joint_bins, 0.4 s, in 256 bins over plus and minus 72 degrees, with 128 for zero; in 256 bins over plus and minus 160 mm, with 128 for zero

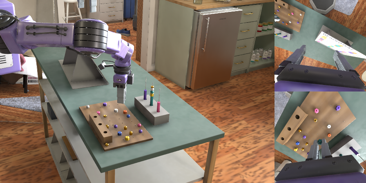R joints 112 64 47 108 -67 -76 113, 493 -321 102, 0 0 -100, 77 64 0, 14. L joints 148 -1 36 73 9 -94 63, 563 43 402, 0 0 -100, 0 100 0, 94. Torso joints 803. Base. Camera -214 -1242 721, 58 68 -45, 77 -64 4

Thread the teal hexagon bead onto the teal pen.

128 121 138 110 143 116 93 27 128 128 128 127 128 127 128 255 127 128 128 128
